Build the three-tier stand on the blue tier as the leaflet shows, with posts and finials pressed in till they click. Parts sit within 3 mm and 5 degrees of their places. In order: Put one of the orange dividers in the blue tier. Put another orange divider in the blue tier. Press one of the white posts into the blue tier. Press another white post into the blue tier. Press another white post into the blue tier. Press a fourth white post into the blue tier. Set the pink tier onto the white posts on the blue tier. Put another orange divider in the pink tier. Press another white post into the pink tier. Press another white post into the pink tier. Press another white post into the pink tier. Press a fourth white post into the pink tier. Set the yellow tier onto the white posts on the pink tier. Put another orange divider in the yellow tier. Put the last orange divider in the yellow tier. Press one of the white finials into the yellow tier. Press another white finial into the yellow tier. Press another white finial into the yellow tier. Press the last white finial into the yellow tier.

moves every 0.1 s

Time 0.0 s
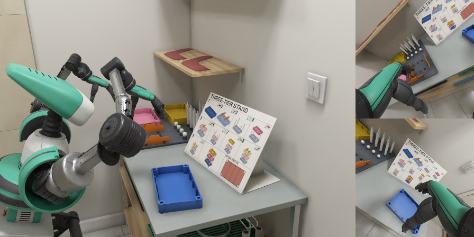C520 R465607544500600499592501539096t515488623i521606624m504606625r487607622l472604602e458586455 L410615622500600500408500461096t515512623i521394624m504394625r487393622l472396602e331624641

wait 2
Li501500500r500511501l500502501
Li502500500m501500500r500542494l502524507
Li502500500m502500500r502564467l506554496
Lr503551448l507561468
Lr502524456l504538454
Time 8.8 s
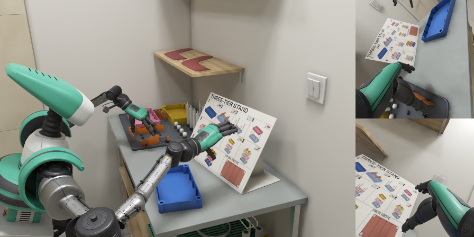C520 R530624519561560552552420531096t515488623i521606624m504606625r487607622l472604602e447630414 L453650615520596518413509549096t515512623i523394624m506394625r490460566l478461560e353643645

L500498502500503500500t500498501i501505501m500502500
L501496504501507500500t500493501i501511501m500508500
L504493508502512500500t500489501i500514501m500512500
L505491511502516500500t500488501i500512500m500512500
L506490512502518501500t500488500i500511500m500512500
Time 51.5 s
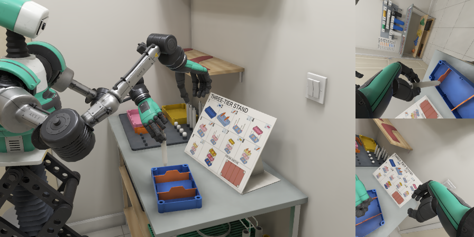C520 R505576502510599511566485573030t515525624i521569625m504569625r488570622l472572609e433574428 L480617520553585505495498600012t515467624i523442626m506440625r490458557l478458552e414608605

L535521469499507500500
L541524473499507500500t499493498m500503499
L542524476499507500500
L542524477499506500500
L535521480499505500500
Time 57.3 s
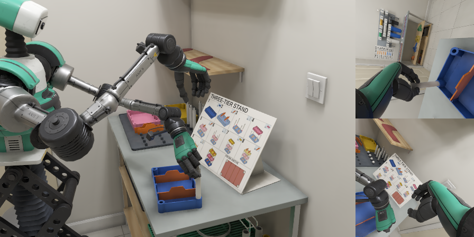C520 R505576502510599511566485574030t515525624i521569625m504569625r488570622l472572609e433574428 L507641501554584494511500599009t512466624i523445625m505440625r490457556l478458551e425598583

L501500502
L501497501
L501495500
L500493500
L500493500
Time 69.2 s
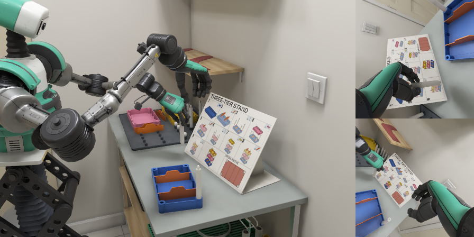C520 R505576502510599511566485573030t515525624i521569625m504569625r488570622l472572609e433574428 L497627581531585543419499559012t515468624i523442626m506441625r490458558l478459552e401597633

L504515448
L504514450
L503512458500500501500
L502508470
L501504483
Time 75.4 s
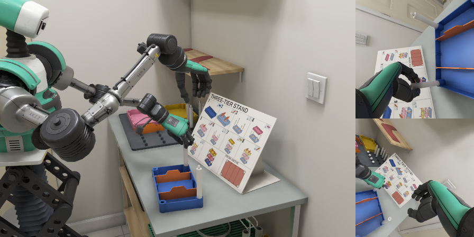C520 R505576502510599511566485573030t515525624i521569625m504569625r488570622l472572609e433574428 L499640558531585543419500559014t513469624i524442625m506438626r490457556l478458551e410606616

Lt500502500i500497500m500497500
Lt501508500i500490500m500492499r500502503l501502502
L500498499i500490501r500501503l501503503
L499495498t502505500r500502507l501502505
L496489494i500496500r500500504
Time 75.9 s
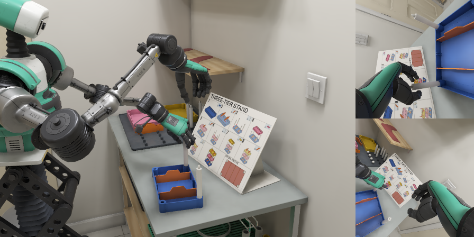C520 R505576502510599511566485573030t515525624i521569625m504569625r488570622l472572609e433574428 L499639558532585543419500559031t514476624i524431626m506430625r490459560l479461554e410606616

L492482491r500501503
L486476491r500500502l500500502e505494501
L479474494r500500502e502493506
L469477503500499500500r500500502l500500502
L460482512500498500500r500500502
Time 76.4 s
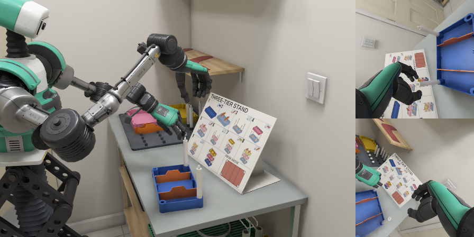C520 R505576501510599511566485573030t515525624i521569625m504569625r488570622l472572609e433574428 L490628555532585543419501559032t515477624i524430625m506430625r490459564l478461558e410604618

L454486519l500500502
L452488522501498501500r500501501
L457490526501497501500r500501501
L465491531501497501500
L479494540501497500500
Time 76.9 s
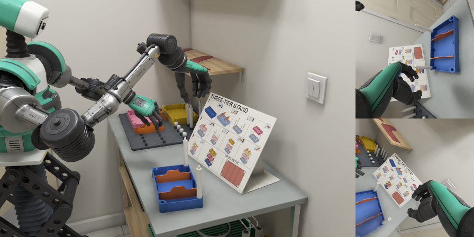C520 R505576502510599511566485573030t515525624i521569625m504569625r488570622l472572609e433574428 L467622568530584544417501556032t515477624i524430625m506430625r490460566l478461560e397602632

L493497548501497500500e469478534
L502500554501496501500
L506499556501496500500
L506500556501497500500
L506499556501497500500
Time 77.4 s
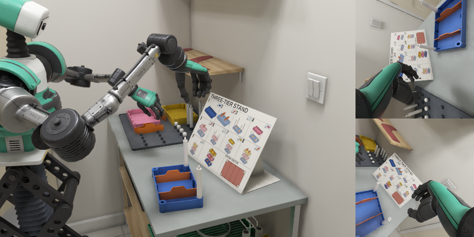C520 R505576502510599511566485573030t515525624i521569625m504569625r488570622l472572609e433574428 L467622593528584547414500551032t515477624i524430625m506430625r490460566l478461560e380590648

L506499556501496500500
L507499556500496499500
L506500555500497499500
L506500555501497500500
L506499555501497500500
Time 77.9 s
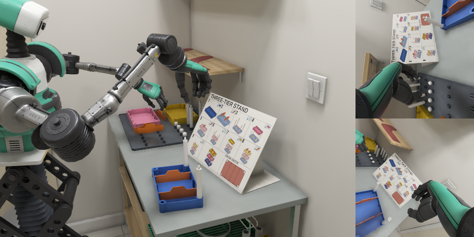C520 R505576502510599511566485573030t515525624i521569625m504569625r488570622l472572609e433574428 L471622624525583550411499545032t515477624i524430625m506430625r490460566l478461560e366575655

L507500555500496500500
L511501553500496499500
L517504548
L526508541501498500500
L536512534501498500500
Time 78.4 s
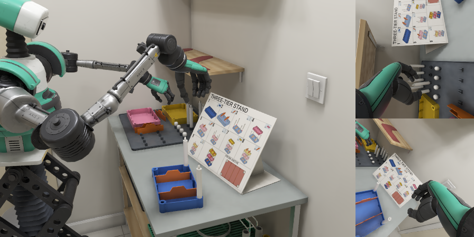C520 R505576502510599511566485573030t515525624i521569625m504569625r488570622l472572609e433574428 L478623648523583551409500541032t515477624i524430625m506430625r490460566l478461560e364573655

L543515530500498500500e535530490
L545516528
L545515526501499499500
L543516524501499500500
L535513519
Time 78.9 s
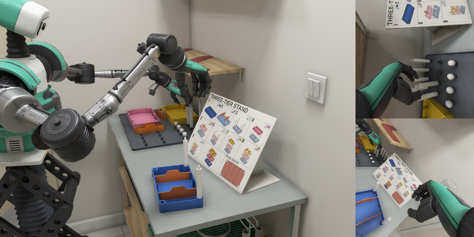C520 R505576502510599511566485573030t515525624i521569625m504569625r488570622l472572609e433574428 L500631663521583552408499538032t515477624i524430625m506430625r490460566l478461560e384586648

L525509513
L513504507
L505501502
hold
hold
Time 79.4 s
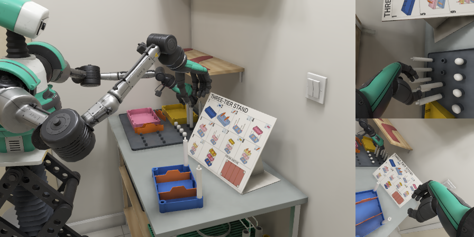C520 R505576502510599511566485573030t515525624i521569625m504569625r488570622l472572609e433574428 L507633667521583552408499538032t515477624i524430625m506430625r490460566l478461560e392589644

hold
L501502502500499499500
L502506504
L503512507
L504516510
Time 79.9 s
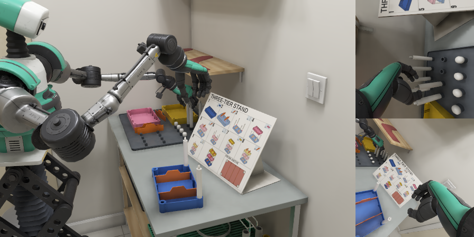C520 R505576502510599511566485573030t515525624i521569625m504569625r488570622l472572609e433574428 L508637669521582552407500538032t515477624i524430625m506430625r490460566l478461560e393589643

L505518511
L505517511
L504513508
L502509506
hold
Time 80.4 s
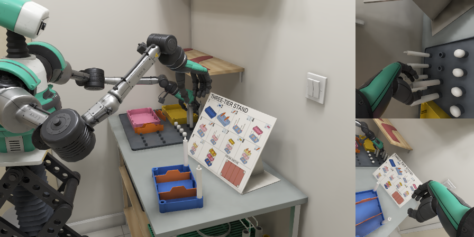C520 R505576502510599511566485573030t515525624i521569625m504569625r488570622l472572609e433574428 L510643674521582553407500538032t515477624i524430625m506430625r490460566l478461560e397591640

hold
hold
L500500500
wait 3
Lt500496500i500505500m500505500
hold
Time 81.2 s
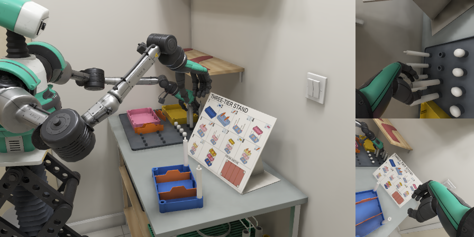C520 R505576502510599511566485573030t515525624i521569625m504569625r488570622l472572609e433574428 L510644674521582553407500538028t515475624i524432625m506432625r490460566l478461560e397592640

Li500505500m500505500
Lt500497500i499505500m500505500
Li500505500m500505500
Lt500497500i500505500m500505500
Lt500497500i500505500m500505500
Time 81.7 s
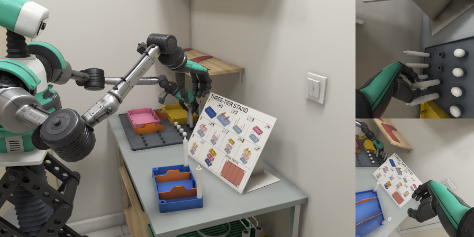C520 R505576502510599511566485573030t515525624i521569625m504569625r488570622l472572609e433574428 L510644674521582553407500538016t515471624i524440625m506440625r490460566l478461560e397592639

Lt500497500i500505500m500505500
Lt500499500i500505500m500502500
Lt500501500i500506500m500499500
Lt500498499i499501499m500502499
Lt501492498i499502498m500504498r500500498l501499498
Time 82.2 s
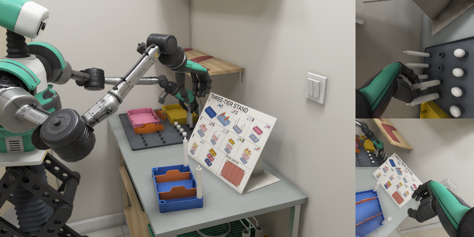C520 R505576502510599511566485573030t515525624i521569625m504569625r488570622l472572609e433574428 L510644674522582553407500538013t515471624i524444626m506442625r490460566l478461560e397592639

Lt501493499i499500499m500503499r500500497
Ll501500497
Lt500496499r500500497l500500498
Lt500495499i500503499m500503499l500500498
Lr500499498l500499498
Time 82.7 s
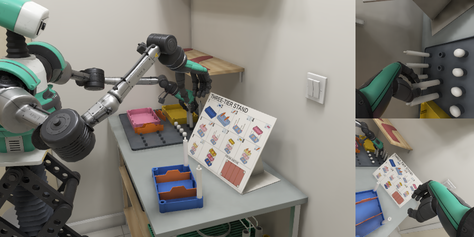C520 R505576502510599511566485573030t515525624i521569625m504569625r488570622l472572609e433574428 L510644674521582553407500538012t515470624i524444625m506442626r490460562l479460556e397592639

L500499500r500499498
L500496500i499502500m500504499
L499492499
L497487497
L492483489500502500500
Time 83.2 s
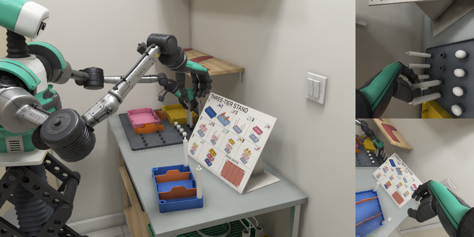C520 R505576502510599511566485573030t515525624i521569625m504569625r488570622l472572609e433574428 L509640673522582553407500538012t515470624i523444626m507442626r490459560l479460555e396591641

L485480479500505500500
L479478468500507500500
L474478460500508500500i500502499m499504498r500499499l500500499
L472478455500508500500t500493499
L472480454500509501500t500493498r499499498l500500498
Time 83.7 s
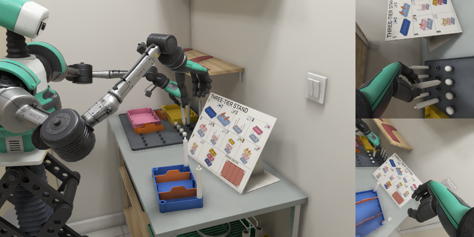C520 R505576502510599511566485573030t515525624i521569625m504569625r488570622l472572609e433574428 L497630654529582550413500549012t515470625i524444625m506442626r490458560l478460554e382587649

L475483453500510501500l500499498
L480488450500510502500m500504498
L484493447499511502500r500499499e494493503
L487498445499511501500
L488499444500512501500
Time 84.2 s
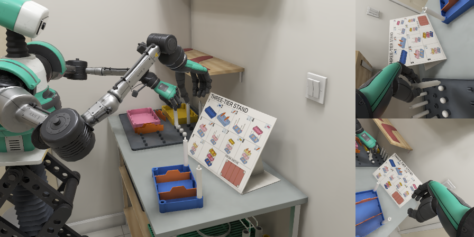C520 R505576502510599511566485573030t515525624i521569625m504569625r488570622l472572609e433573428 L489625630535582545422499563011t515470624i524444625m506442626r490457558l478459552e375582652

L489501443500512501500t500495499
L489499444499512501500i500501499r500501500
L489500444499512501500t499496499r500501501l501501501
L489500444500512501500i500501500
L489499444500511501500m500503499r500500501
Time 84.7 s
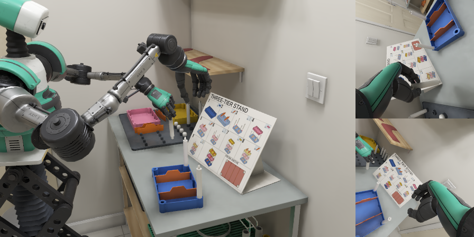C520 R505576502510599511566485573030t515525624i521569625m504569625r488570622l472572609e433574428 L483626598543583536439498579012t515470624i524444625m506442625r490458559l479460553e380587649

L489499445500511501500
L488500445500512501500
L489500445500512501500
L489500444499512501500
L489499444499512501500
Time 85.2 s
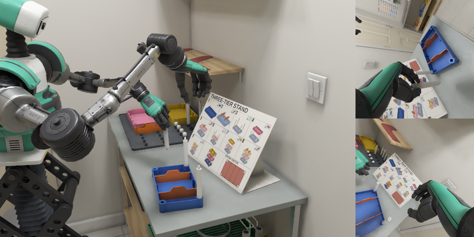C520 R505576502510599511566485573030t515525624i521569625m504569625r488570622l472572609e433573428 L478626569548584526457497590012t515470624i524444625m506442626r490458559l479460553e390595642

L488500445500512501500
L489499445500511500500
L489500444500511500500
L489499444499512501500e526508472
L489500445499512501500
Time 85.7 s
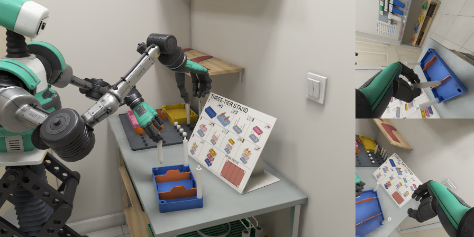C520 R505576502510599511566485573030t515525624i521569625m504569625r488570622l472572609e433574428 L473626540551584516476496597012t515470624i524444625m506442626r490458559l479460553e403602628

L490500445500512501500
L491502445500512501500t500494499m500504498
L496504446500512500500t500493498i499502499m500506497
L503508447499512500500t500492498r500500499
L509511448499511501500l500499499
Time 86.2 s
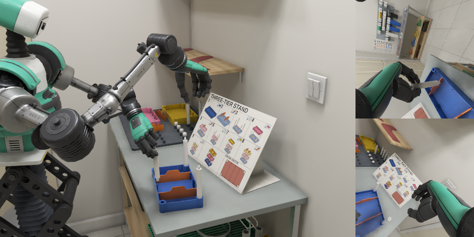C520 R505576502510599511566485573030t515525624i521569625m504569625r488570622l472572609e433574428 L472628512553585505497496600011t515470624i524444625m506442625r490458559l479460553e415604610

L512514450499511501500
L512512458499510500500r500499499
L509509470499507500500
L505505483499504500500
L502502493
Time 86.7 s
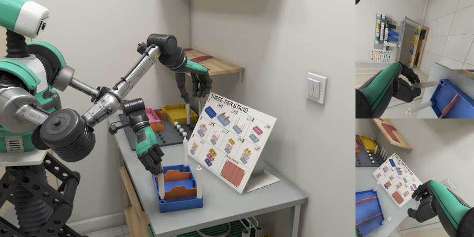C520 R505576501510599511566485573030t515525624i521569625m504569625r488570622l472572609e433574428 L476633495552585499509496599011t515470624i523444625m506442625r490457558l478459552e421604594

hold
hold
hold
hold
L500501502
L500502503500500501500
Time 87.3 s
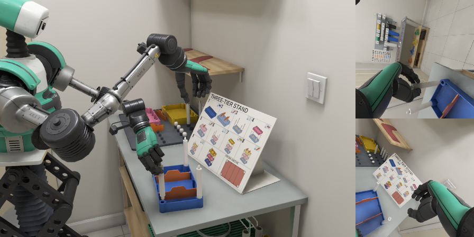C520 R505576502510599511566485573030t515525624i521569625m504569625r488570622l472572609e433574428 L476634496552585498509496599011t515470624i523444625m506442625r490457558l478459552e421604594

L500503503
L500503502500500501500
hold
hold
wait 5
L499500501
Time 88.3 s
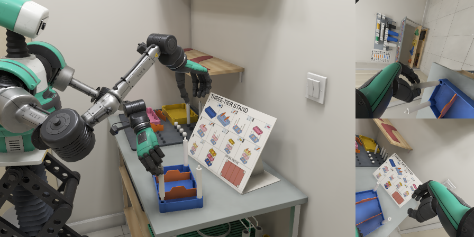C520 R505576502510599511566485573030t515525624i521569625m504569625r488570622l472572609e433574428 L476635496551586498509497599011t515470624i523444625m506442625r490457558l478459552e420604595

hold
hold
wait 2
L499500499
L499502499
L499503499
